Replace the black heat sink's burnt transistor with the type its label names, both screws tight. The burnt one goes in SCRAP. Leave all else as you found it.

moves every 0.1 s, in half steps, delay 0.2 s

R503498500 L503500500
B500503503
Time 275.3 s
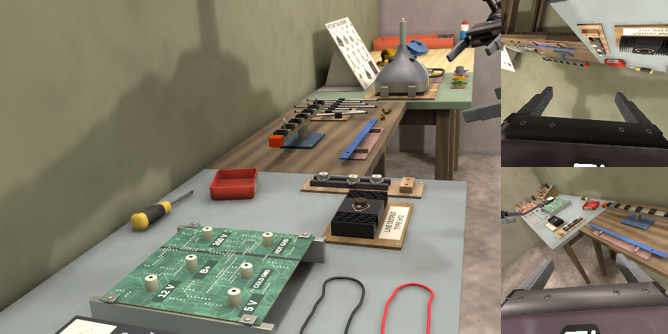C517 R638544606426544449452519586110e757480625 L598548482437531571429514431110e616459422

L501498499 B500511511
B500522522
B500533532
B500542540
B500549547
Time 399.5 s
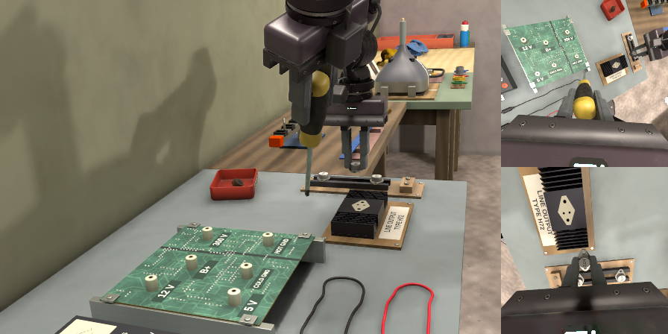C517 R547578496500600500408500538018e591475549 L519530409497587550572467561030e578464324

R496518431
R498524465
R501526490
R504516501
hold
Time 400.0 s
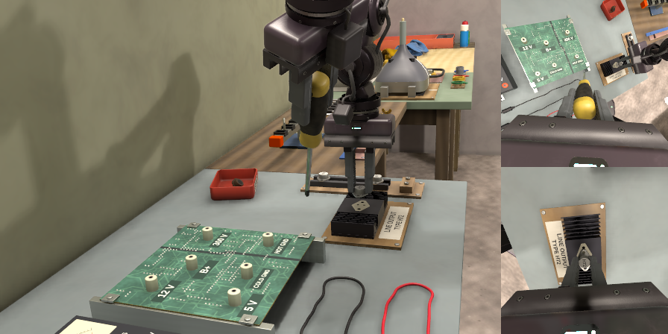C517 R545583477500600500407500537018e579479534 L519530409497586550572467561030e578463324

hold
R501498501
R501500501
R501502501
R501506501
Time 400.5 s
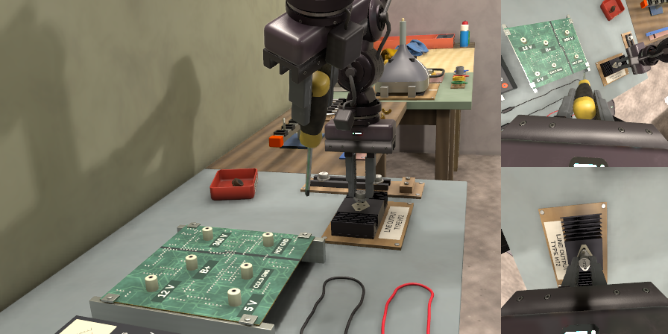C517 R545583477500600500407500537018e579479534 L519530409497586550572467561030e578463324

R501508501
R501508501
R501508501
R503510503
R501508501
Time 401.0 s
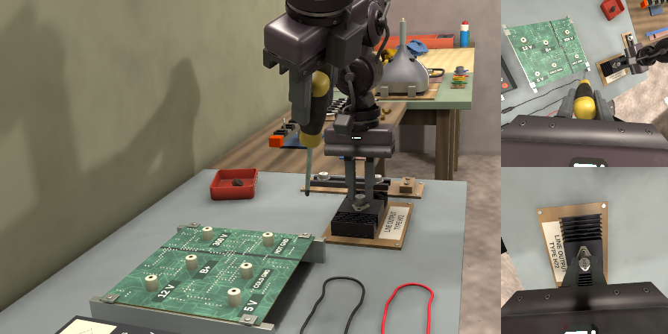C517 R545585477500600500407500537018e579480533 L519530409497586550572467561030e578463324

hold
hold
hold
R501506501
R501512501
R501514501
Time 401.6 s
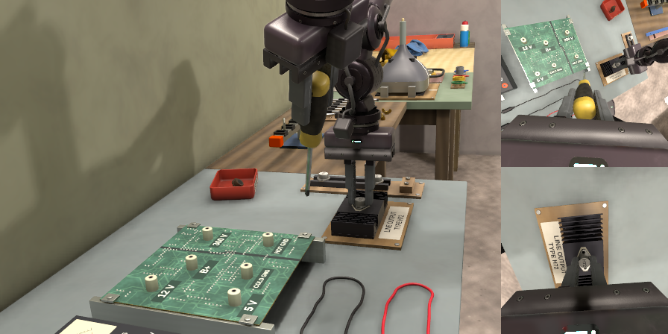C517 R545587477500600500407500537018e579481533 L519530409497586550572467561030e578463324

R501518501
hold
R501520501
hold
hold
R503512503
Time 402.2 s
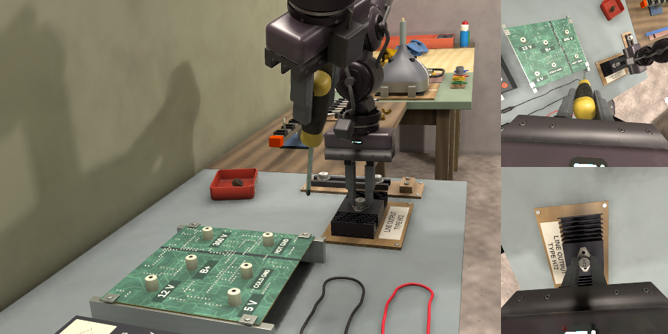C517 R545587477500600500407500537018e578481533 L520530409497586550572467561030e578463325

R503506503
R503502503
R503500500500500500512
hold
hold
hold
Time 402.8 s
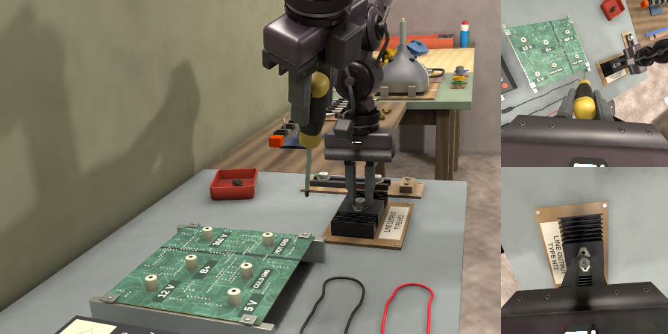C517 R545587477500600500407500537018e578481533 L519530409497586550572467561030e578463324

hold
hold
R503496503
R503484503
R506470505500500500489
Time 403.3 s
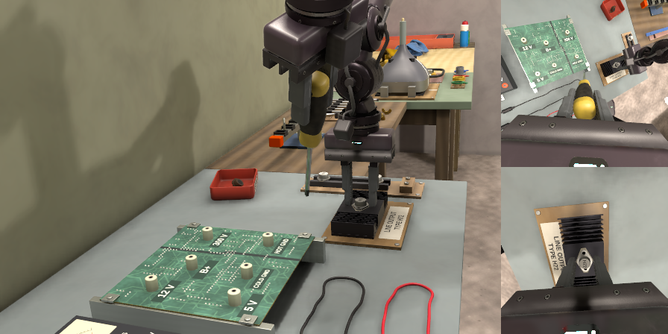C517 R545587477500600500407500537030e578481533 L519530409497586550572467561030e578463324

R519464521
R539468540
R558482560
R572498576
R577504581
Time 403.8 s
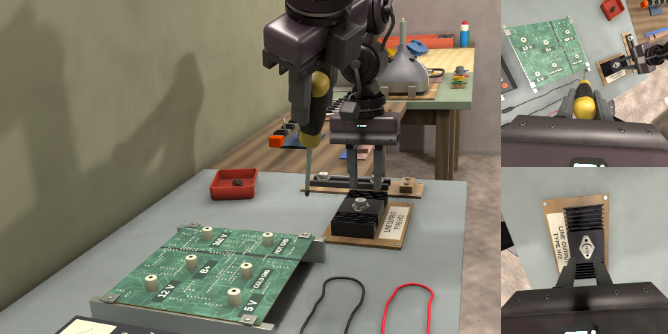C517 R550580482500600500407500537026e582477539 L519530409497586550572467561030e578463324

R576504580
R567508569
R555514555
R535520533e530502520
R515524514
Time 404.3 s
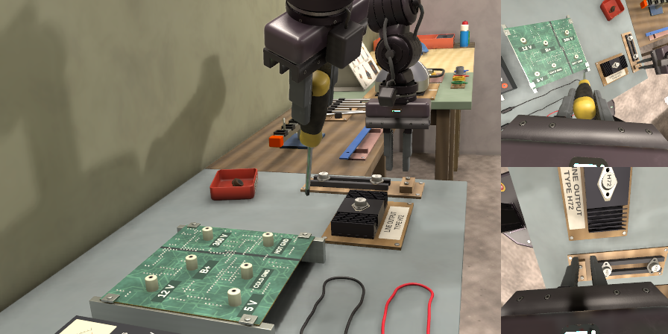C517 R569581502500600500407500537019e602476558 L519530409497586550572467561030e578463324

R502516504
hold
R501498499
hold
hold
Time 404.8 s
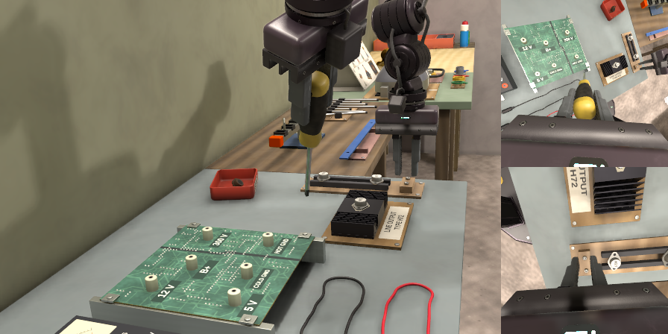C517 R573585507500600500407500537019e606477561 L519530409497587550572467561030e578463324

hold
R500512500
R501522501
R503524500
R501522501
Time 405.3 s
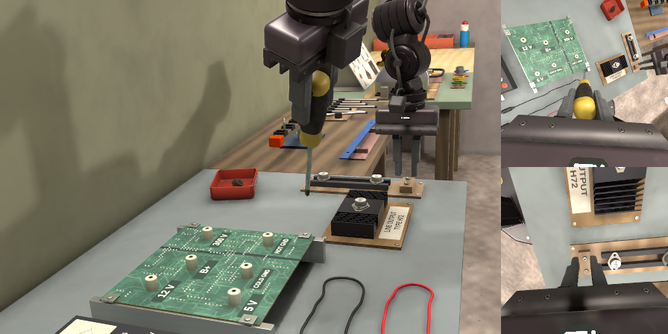C517 R573586507500600500407500537019e606478561 L519530409497586550572467561030e578463324

R501512501
hold
hold
R503500500500500500488
hold
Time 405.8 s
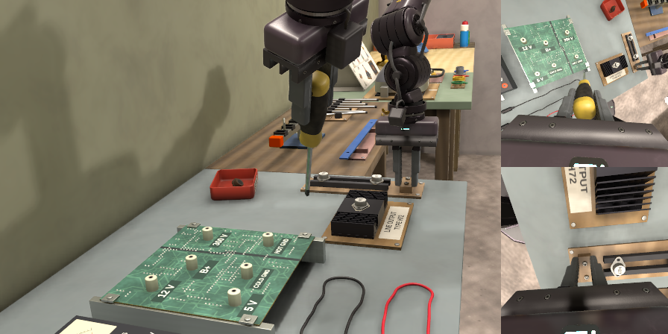C517 R573591507500600500407500537019e605480560 L519530409497586550572467561030e578463324

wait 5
R501498501500500500497
hold
R500500500
hold
R503496500
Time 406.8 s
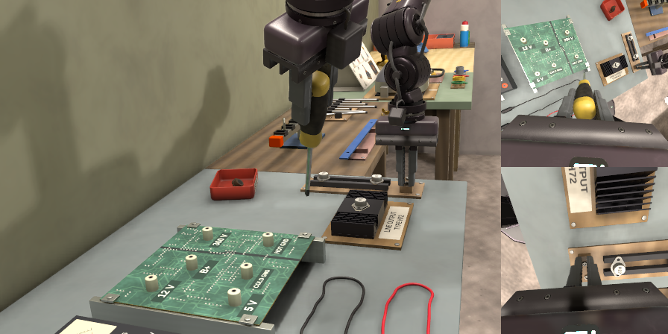C517 R573591507500600500407500537008e605480560 L519530409497587550572467561030e578463324

R503490500
R500480500
R501470501
R498458496
R491444486
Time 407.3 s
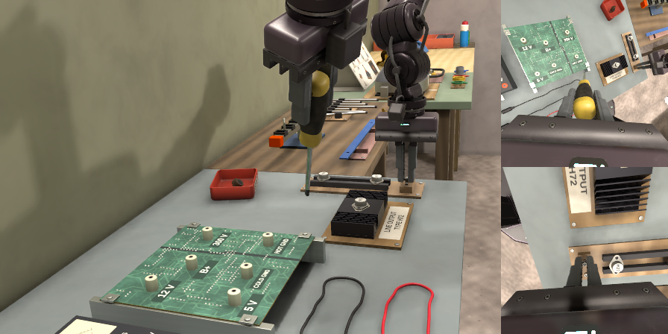C517 R573588507500600500407500537008e605479560 L519530409497586550572467561030e578463324

R471450464
R447476437e426488450
R431494419e410496432
R427500415
R429500414
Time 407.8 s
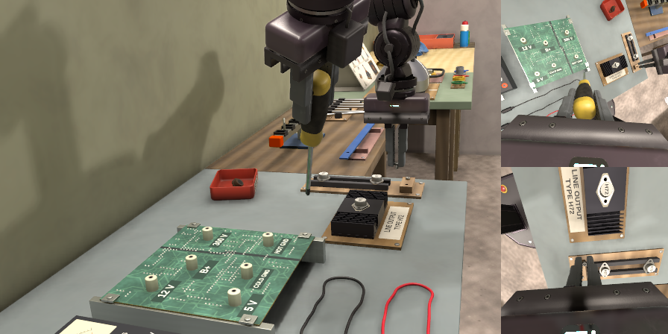C517 R564578497500600500407500537008e598474556 L519530409497587550572467561030e578463324

R432498417
R444504431
R460518452
R477526472
R491528492
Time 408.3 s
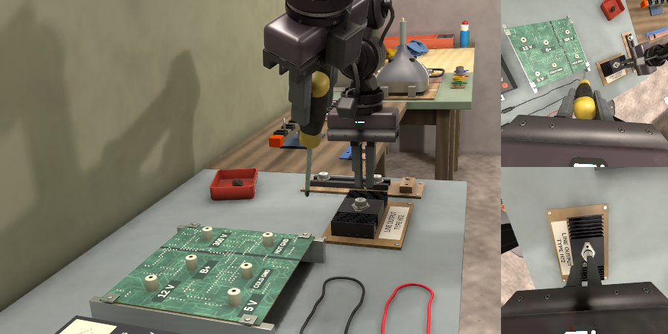C517 R545580474501600501407500537008e577478531 L519530409497586550572467561030e578463324

R499520501
R503510503
hold
hold
hold
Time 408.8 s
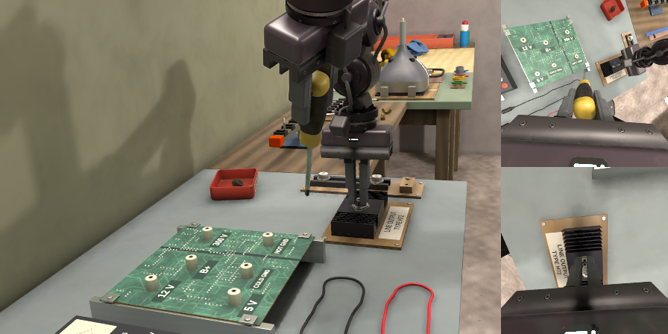C517 R543584472500600500407500537008e576481529 L519530409497586550572467561030e578463324

hold
R503502503
R503504503
R501506501
R501506501
hold
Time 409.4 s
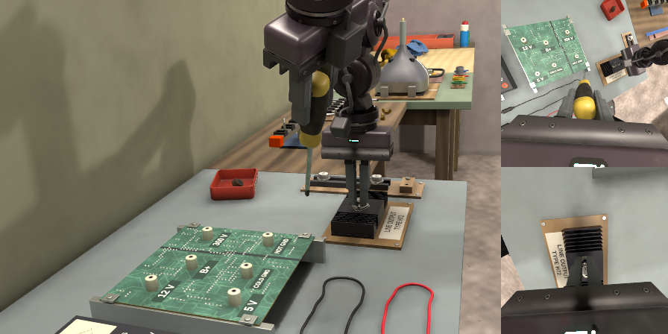C517 R543585473500600500407500537008e576481529 L519530409497586550572467561030e578463324

hold
hold
R503498500500500500511
hold
hold
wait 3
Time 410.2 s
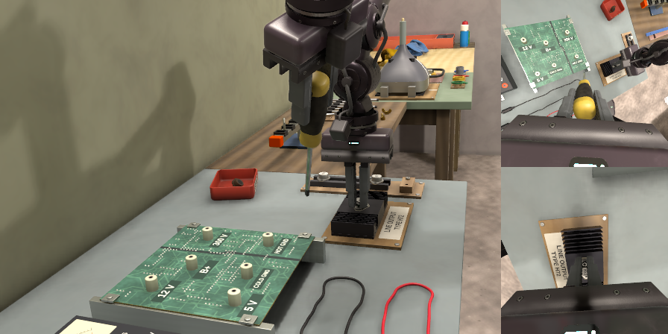C517 R543586472500600500407500537008e576482529 L519530409497586550572467561030e578463324

R503492503
R504478504
R518474519
R535480544
R550488566
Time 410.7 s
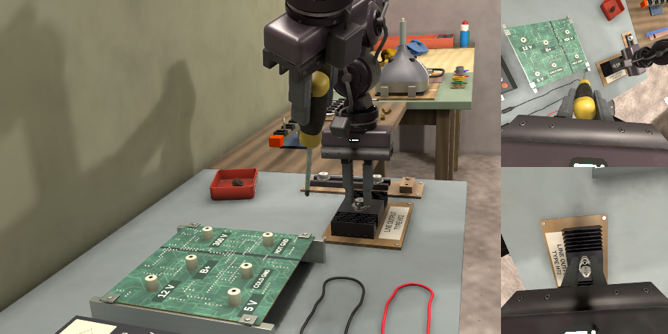C517 R544583473500600500407500537019e577479531 L519530409497586550572467561030e578463324

R562494580
R568498586e560484576
R569500587
R568498586
R568498586500500500500
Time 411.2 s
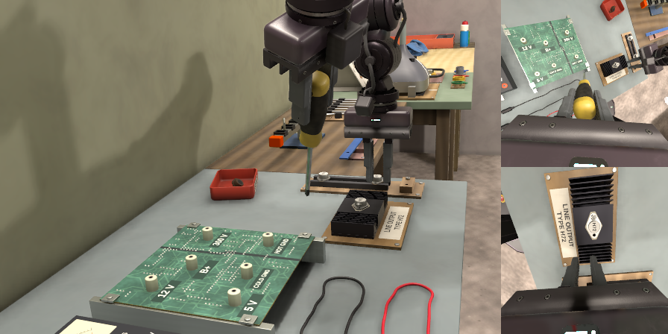C517 R557581491500600500407500537019e589476547 L519530409497586550572467561030e578463324

R562502580
R556508569
R540514548
R519522523
R504520507
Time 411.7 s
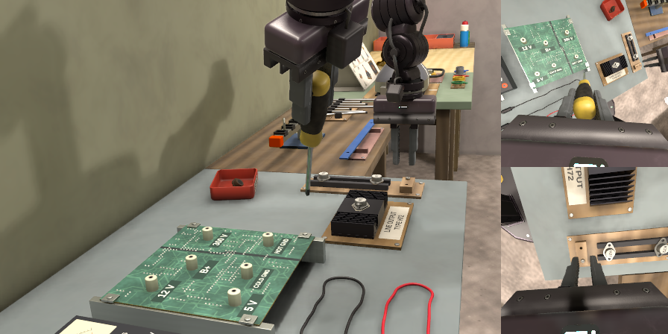C517 R575582513500600500407500537019e613475564 L519530409497586550572467561030e578464324

hold
hold
R503498500
hold
R501506501
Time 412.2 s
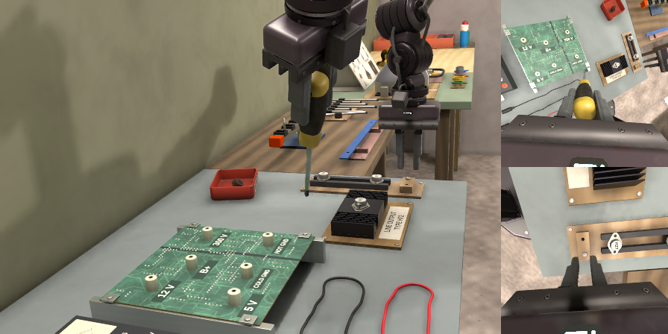C517 R577585516500600500407500537019e616477565 L519530409497587550572467561030e578464324

R500516500
R500524500
R501524501e493516496
R501516501e500516500
hold
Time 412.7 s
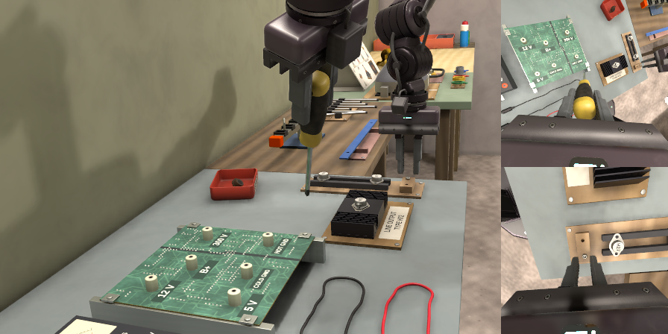C517 R577589516500600500407500537019e615479565 L519530409497587550572467561030e578464324

hold
hold
R501498499500500500489
hold
hold
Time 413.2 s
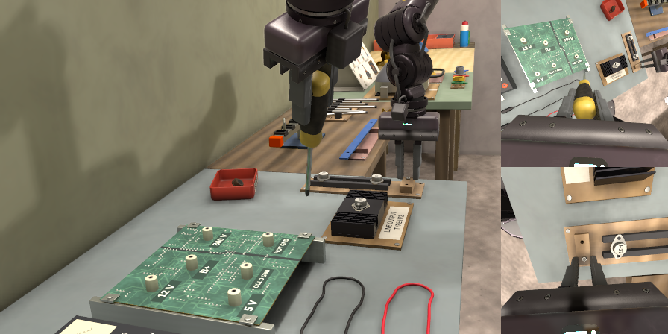C517 R577591516500600500407500537019e615480565 L519530409497586550572467561030e578463324

hold
hold
R503500500500500500497
hold
hold
hold
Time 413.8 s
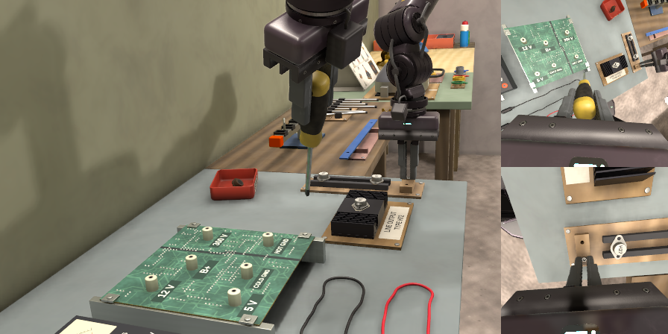C517 R577591516500600500407500537008e615480565 L519530409497587550572467561030e578463324

hold
R501494501
R501486501
R501476499
R500466497
R494450492
R482442481
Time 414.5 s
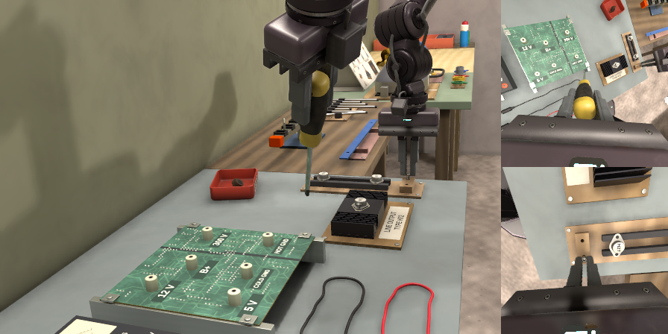C517 R577588516500600500407500537007e616479565 L519530409497587550572467561030e578463324

R462462453
R438486425
R427498415
R428500413e403502431
R431498416e413504423
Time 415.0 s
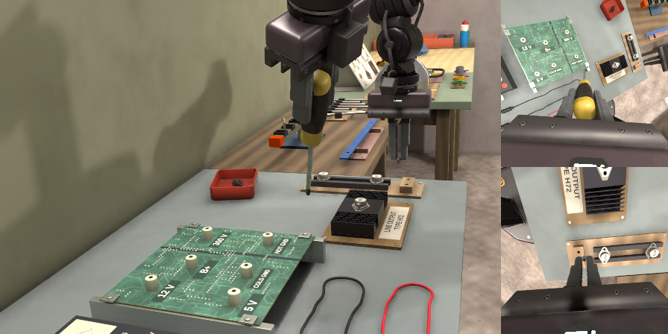C517 R568578506500600500407500537007e605476560 L519530409497587550572467561030e578463324

R435500423e428504427
R451512441
R469524463
R487528485
R499526499
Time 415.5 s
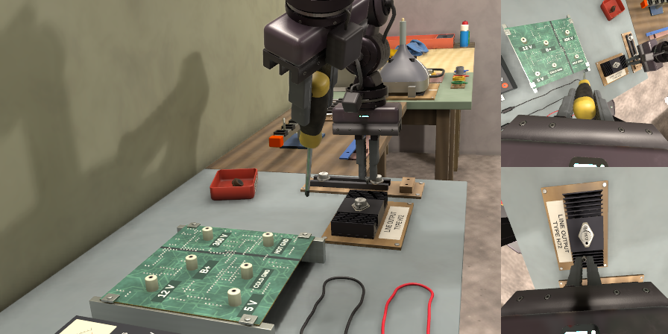C517 R549580483501600500407501537007e582479539 L519530409497586550572467561030e578464324

R503514503
R501504501
hold
hold
hold
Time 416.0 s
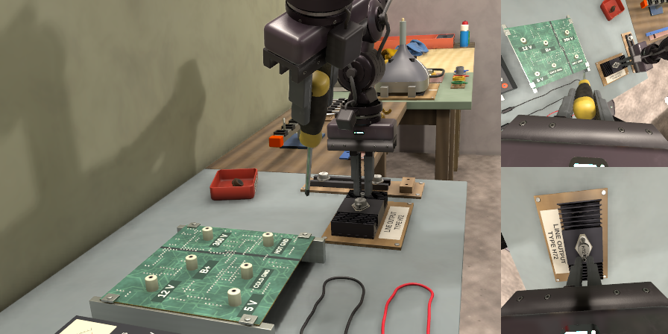C517 R547584482500600500407500537007e582481538 L519530409497586550572467561030e578463324

R503500503
R503502503
R503506503
R501506501
R503504500
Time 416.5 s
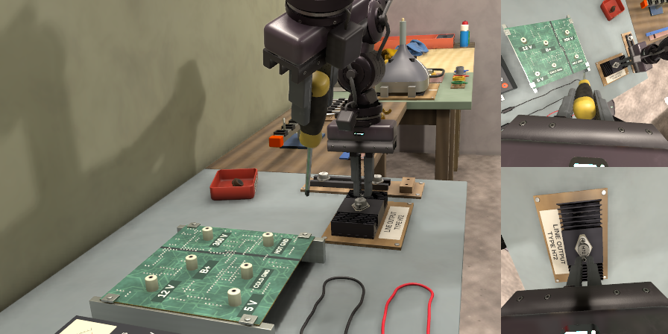C517 R547585482500600500407500537007e582481538 L519530409497586550572467561030e578463324

hold
hold
hold
R503498503500500500511 L508500515497500500500
R503496503499500501540 L515502531493500499500
R503484503499500501540 L523504552487500499500
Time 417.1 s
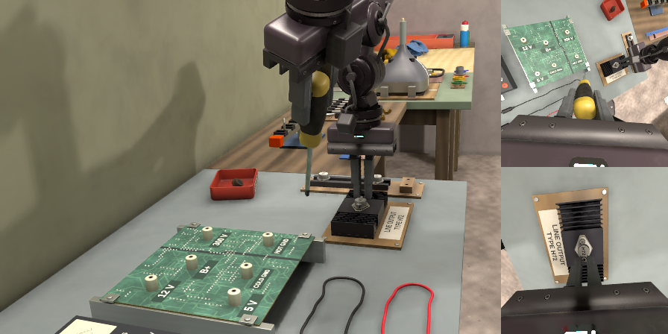C517 R547586482500600500407500537007e581482538 L519530409497586550572467561030e578463324

R503474503494500503540 L531504573484500499500e449466554
R505474510479498508540 L537506589480500501500e436462577
R509480520464498512537 L538508599477500501500e429464596
R511486527451498517500 L543510603477500498500e431466611
R512488528443498520500 L543508603477500498500
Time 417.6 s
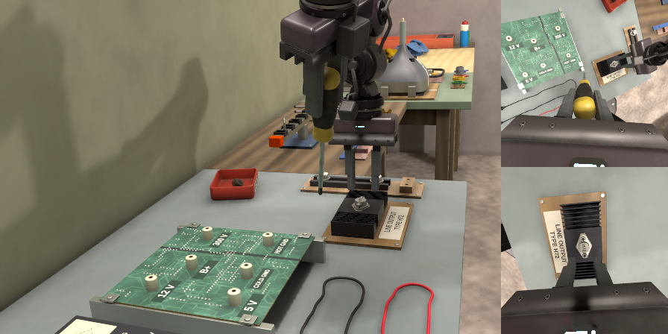C517 R548582483497600493407500537038e586480544 L525532425498592538572475565030e567457336

R511484527441498522500 L541508602476500499500
R511482527441498522500 L541508599476500499500
R509484525447498521500 L541508599479500499500e479482653
R508486521455500518500 L541510594479500499500e496486653
R506488514469500512500 L535518580482500499500
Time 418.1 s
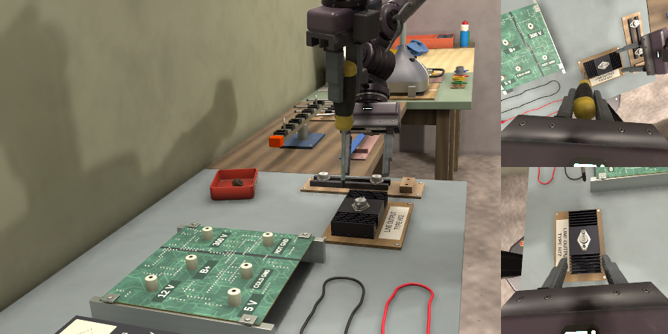C517 R550578490481581445406501534060e618484566 L536535454499599516571489569030e552449371

R505492510482500508500 L527528561487500499500
R501496501490500505500 L515532531493500502500
L506530505
L501516496
L501502496501502499500
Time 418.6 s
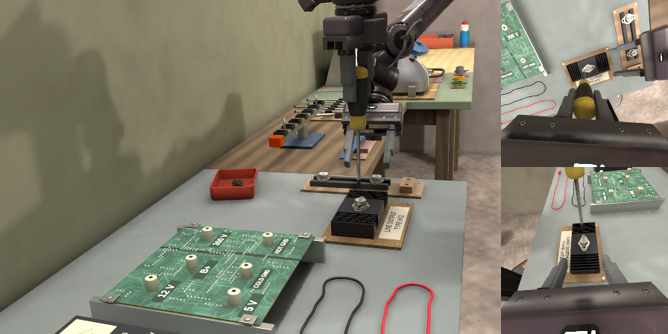C517 R551575495473561426406500534060e629486568 L544541474500600500571500571030e552450402

R504498498
L503498500500500500500
L503500500
L501508499
L501516496
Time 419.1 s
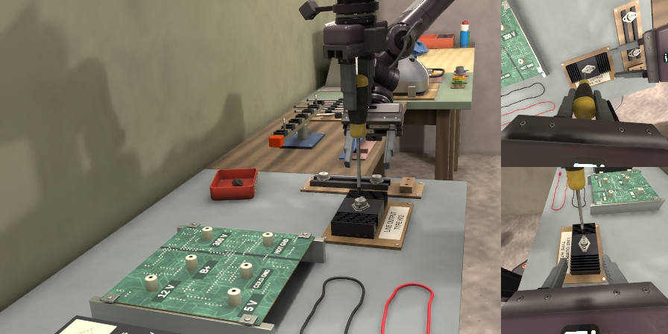C517 R552575494473561426406500534060e629486568 L544543474500600500571500570030e552451402

L501516496
L501512499
L501512499
L503512497500504500500
L501508499500532500500e505494510
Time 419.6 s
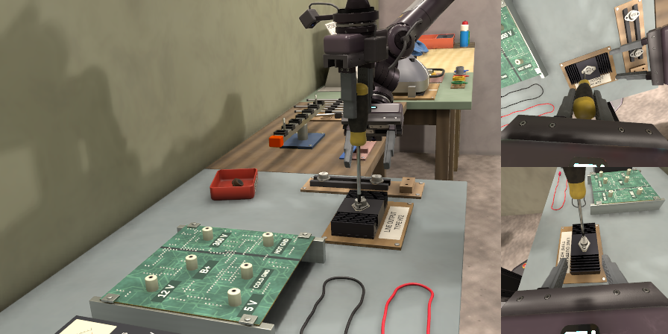C517 R551575494473561426406500534060e629486568 L544547474500600500571500570030e551453403

L503506497500564500500e509484511
L503506497500590500500
L503506497500610500500e515474514
L503506497500618500500
L504506498500618500500
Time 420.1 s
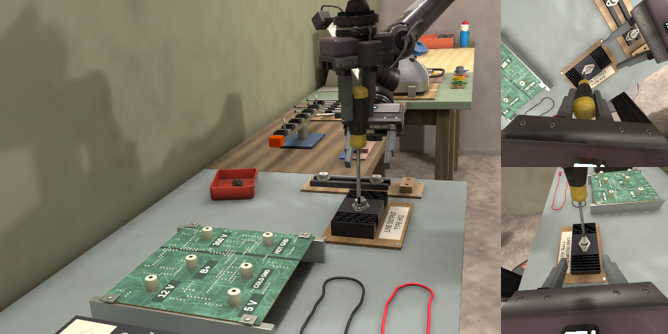C517 R552575494473561426406500534060e629486568 L544548474500600500594500534030e553450405

L504506498500618500500e520470519
L503506497500618500500
L504506496501620501500
L504508496501620501500e525472520
L503506497500618500500
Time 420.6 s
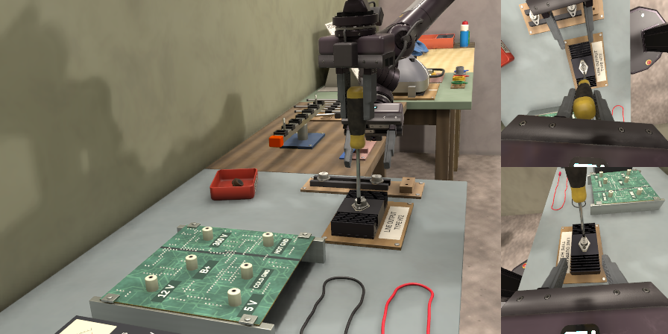C517 R552575494473561426406500534060e629486568 L544548474500600500572500431030e558441408

L503506497500618500500e515490517
L503506497500618500500e502502507
L503506497501618499500e496506502
R500498497 L501506496503618500500e499504501
L504506496503618500500e500504503
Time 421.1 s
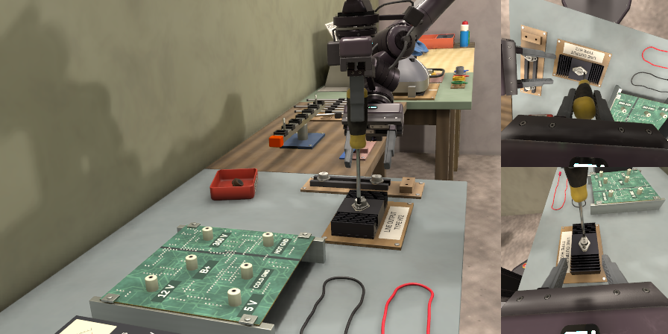C517 R552575495473561426406500534060e629486568 L544548474500600499458499409030e563435412

L503506497501618501500e497506503
L503506497500620500500e496508504
L501506499500618500500e494508503
L503506497501618499500e496508502
L503506497501618499500e496508502
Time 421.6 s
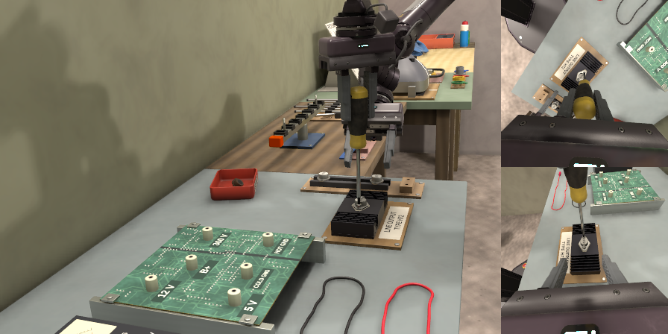C517 R552575494473561426406500534060e629486568 L544548474500600500400500499030e563435412

L503506497501616499500e493510502
L503506497500600500500e487516496
L503506497500580500500
L503498497501546499500e500500500
L504490496501510499500
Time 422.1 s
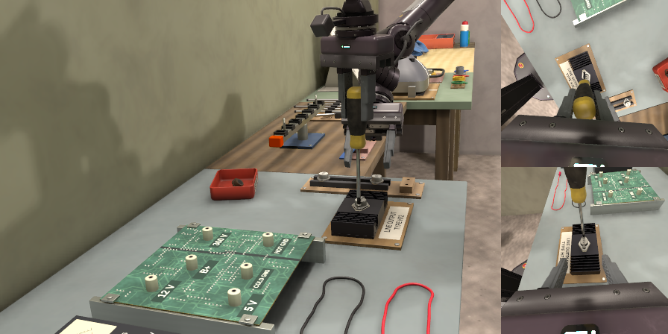C517 R552575494473561426406500534060e629486568 L544548474499600500441500580030e562436411

L503488497500466500500
L503492497500428500500
L503498497500402500500
L503500497500390500500
L503498497500386500500
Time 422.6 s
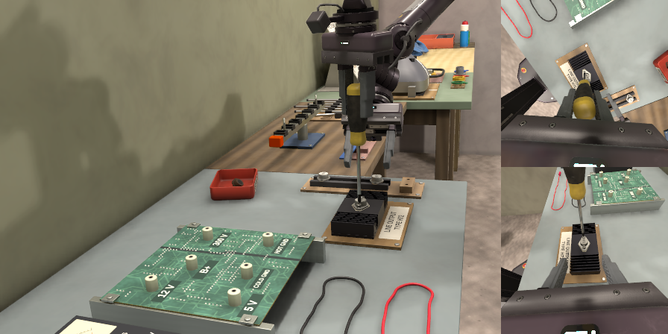C517 R552575494473561426406500534060e629486568 L544547474500600500427500568030e559439408

L503498497501384501500
L503498497501384501500
L503498497500384500500
L501500499500384500500e490524502
L501500499500384500500
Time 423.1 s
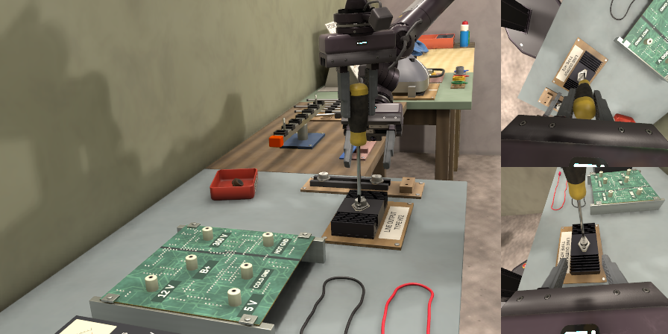C517 R551575494473561426406500534060e629486568 L544547473500600500403500476030e554446405

L504498498500384500500
L503498497500384500500e494518500
L501498499500382500500e499508504
L501498499500382500500e502500507
L501498499500384500500e502498504
